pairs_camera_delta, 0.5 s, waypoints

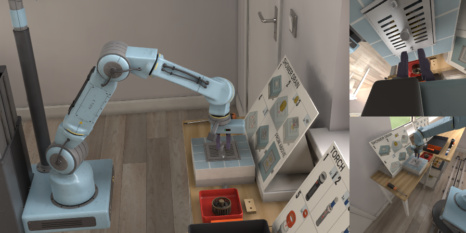R 146 91 1783, 6 87 49, 99 0 -12, 20. Base. Camera 1078, -5 -87 -49

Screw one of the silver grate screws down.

position x=+4 y=+28 z=-4 rotation rx=-3.0 ry=-47.5 rz=-26.7 | base forward=+0 left=+0 turn_left=+0.0
